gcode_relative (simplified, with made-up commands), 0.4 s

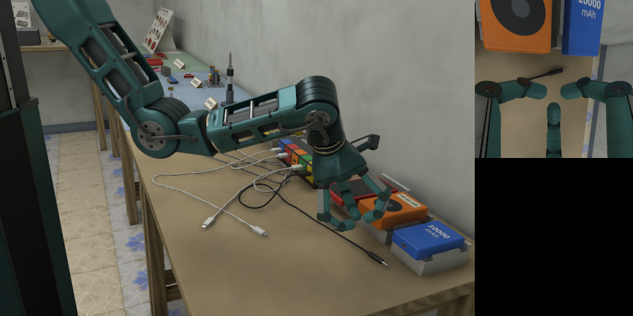R 632 9 912, 46 -17 -87, 11 -96 25, 21, tips 0 -19 137, 16 9 136, -17 10 137. Base. Camera 542 -612 1296, -19 89 -41, 98 22 2

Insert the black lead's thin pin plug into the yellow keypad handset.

G91 G1 X5.8 Y-4.4 Z-9.6 A1.1 B2.9 C-1.9 S21.5
